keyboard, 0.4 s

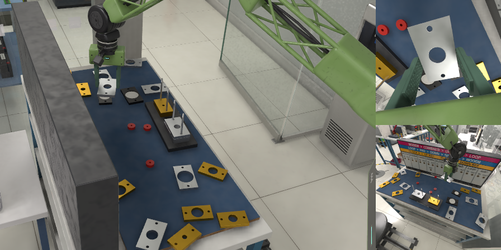R -195 830 1245, 0 100 -8, -100 -1 -4, 58. Base. Camera 973, 6 62 79, 100 -9 0

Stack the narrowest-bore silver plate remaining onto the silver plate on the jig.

> d92 r15 s29 q7 x10
